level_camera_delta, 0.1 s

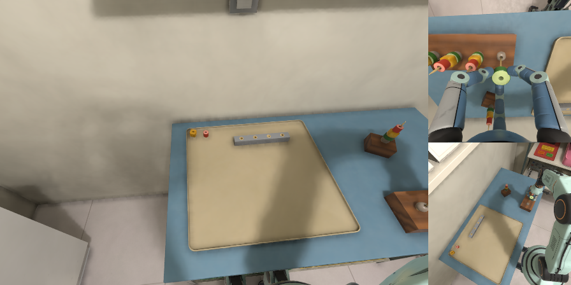R 663 490 218, 0 100 0, -89 0 45, 29, tips 0 -21 146, 20 12 147, -20 12 146. Base. Camera 1469, 0 79 62, 100 0 0

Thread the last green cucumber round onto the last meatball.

R499523499500500500485t500504499i494498498m505498498 B500500500
